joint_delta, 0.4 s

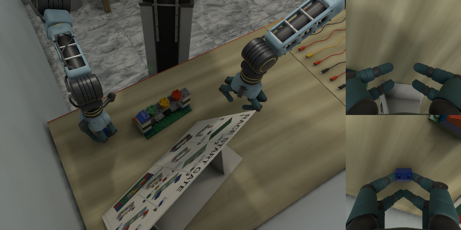R joints 17 20 -37 81 19 -81 -30, 465 -186 35, 12 -7 -99, 48 88 0, 25, tips 19 -20 130, 19 21 131, -19 5 125, -19 -5 125. L joints 57 63 -100 112 -122 61 117, 349 259 81, 0 0 -100, 53 85 0, 33, tips 19 25 109, 19 -24 109, -19 -25 109, -19 24 109. Torso joints 842. Base. Camera 795 61 792, -48 -2 -88, -4 100 0

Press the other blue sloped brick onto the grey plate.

R518551447695567386341485t500527488i500460477m500479487r500522487 L500500500500500500500499t500500500i500500500m500499500r500501500 B500500500
